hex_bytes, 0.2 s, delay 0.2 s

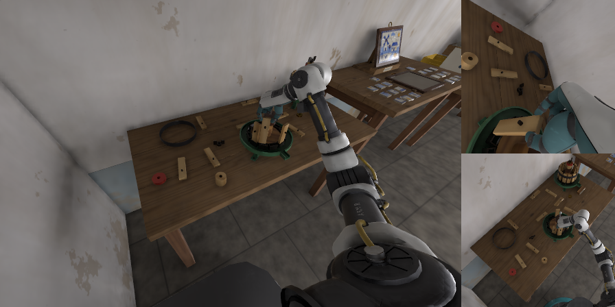R 149 395 565, 4 97 25, -97 -3 25, 16, tips 15 24 124, 15 67 126, 6 44 67, -10 42 60, -22 41 54. Base. Head -26 43. Camera 632, 2 72 69, 100 -2 0

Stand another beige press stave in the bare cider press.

8017F984780A7E4813FBF800800800800800800800800800800800800800800800800800800800800
